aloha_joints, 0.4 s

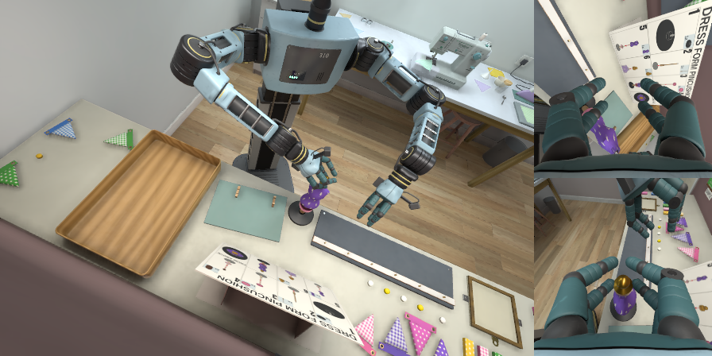R joints 114 39 -126 108 -32 11 -140, 516 16 306, 29 80 -52, 94 -35 0, 9, tips 19 -14 129, 19 11 128, -19 20 131, -19 -19 131. L joints 84 41 -83 81 -89 53 -13, 645 117 282, 43 -47 -77, 47 -61 64, 44, tips 18 30 131, 19 -31 131, -19 -30 131, -19 30 131. Torso joints 777. Base. Camera 865 -350 937, -49 21 -85, 14 98 16
[1.462, 0.715, -1.449, 1.420, -1.558, 0.917, -0.228, 0.40, 0.018, 0.030, 0.131, 0.019, -0.031, 0.131, -0.019, -0.030, 0.131, -0.019, 0.030, 0.131, 1.984, 0.681, -2.194, 1.883, -0.557, 0.192, -2.447, 0.08, 0.019, -0.014, 0.129, 0.019, 0.011, 0.128, -0.019, 0.020, 0.131, -0.019, -0.019, 0.131, 0.777, 0.000, 0.000, 0.000]

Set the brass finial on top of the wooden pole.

[1.461, 0.715, -1.449, 1.420, -1.558, 0.916, -0.228, 0.40, 0.018, 0.030, 0.131, 0.019, -0.031, 0.131, -0.019, -0.030, 0.131, -0.019, 0.031, 0.131, 2.003, 0.651, -2.216, 1.871, -0.556, 0.195, -2.428, 0.08, 0.019, -0.013, 0.129, 0.019, 0.012, 0.128, -0.019, 0.010, 0.128, -0.019, -0.010, 0.128, 0.777, 0.000, 0.000, 0.000]
